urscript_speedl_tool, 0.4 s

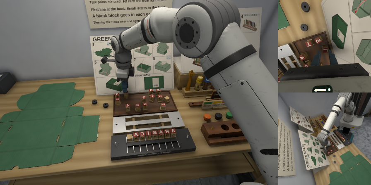R -72 453 589, 0 100 0, 10 0 100, 27. Base. Camera 521, -1 63 77, 100 1 0

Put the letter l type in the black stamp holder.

speedl(in_tool([0.001, 0.007, 0.003, 0.00, -0.01, 0.01]), a=5)
rq_move(193)
set_base([0.000, 0.000, 0.000])
